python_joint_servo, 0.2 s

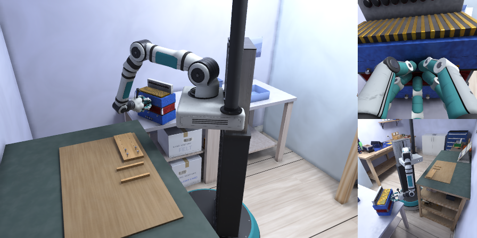R joints 25 74 82 -79 79 -54, 441 -440 805, -48 -84 -24, -33 43 -84, 17, tips 0 -17 146, 16 -5 147, 10 14 147, -10 13 147, -17 -6 147. Torso joints 693. Base. Camera 38 1202 1510, 10 -89 -44, -99 -11 -1
arm.servo_j([0.429, 1.286, 1.436, -1.385, 1.382, -0.949])
arm.gripper.move(0.017)
arm.move_thumb(0.000, -0.017, 0.146)
arm.move_index(0.016, -0.005, 0.147)
arm.move_middle(0.010, 0.014, 0.147)
arm.move_ring(-0.010, 0.013, 0.147)
arm.move_little(-0.017, -0.006, 0.147)
torso.move(0.693)
base.move(0.000, 0.000, 0.000)

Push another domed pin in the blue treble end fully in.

arm.servo_j([0.430, 1.286, 1.436, -1.385, 1.382, -0.950])
arm.move_thumb(0.000, -0.016, 0.146)
arm.move_middle(0.010, 0.013, 0.147)
arm.move_little(-0.014, -0.005, 0.147)
